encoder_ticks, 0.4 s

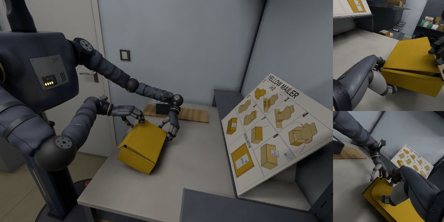R joints 55 5 -103 115 -17 -92 89, 401 142 135, 50 21 -84, 78 32 54, 43, tips 15 13 125, 21 80 125, 4 63 120, -13 81 122, -28 82 110. L joints 38 34 -35 62 101 -81 -31, 519 193 57, -52 -46 -72, -67 75 1, 67, tips 15 -9 125, 15 -97 124, 3 -86 126, -12 -85 121, -28 -87 110. Torso joints 778. Base. Camera 702 -479 564, -21 86 -47, 97 26 4
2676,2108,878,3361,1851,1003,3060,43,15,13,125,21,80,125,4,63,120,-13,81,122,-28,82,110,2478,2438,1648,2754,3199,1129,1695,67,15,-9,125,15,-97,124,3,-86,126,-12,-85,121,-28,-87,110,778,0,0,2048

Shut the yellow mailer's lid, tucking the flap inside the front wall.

2689,2109,929,3317,1998,1046,3027,60,16,13,125,21,81,125,2,99,127,-13,80,122,-28,82,110,2474,2437,1647,2760,3208,1113,1682,50,15,-10,125,24,-65,124,4,-84,125,-12,-84,121,-28,-87,110,778,0,0,2048
